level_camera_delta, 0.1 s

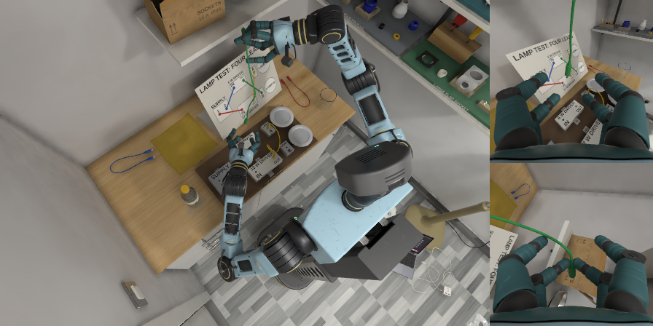R 3 602 570, -94 35 4, -35 -93 -7, 66, tips 19 -41 131, 19 41 131, -19 9 127, -19 -9 127. L 2 952 467, 14 28 95, 99 1 -15, 67, tips 19 41 131, 19 -41 131, -19 -26 131, -19 25 131. Base. Camera 1260, 0 94 35, 100 0 0

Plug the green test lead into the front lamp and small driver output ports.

R500500500500500500501t500500500i500500500m500487492r500513493 L502479524502501508499t500500499i500500500m500500500r500500500 B500500500
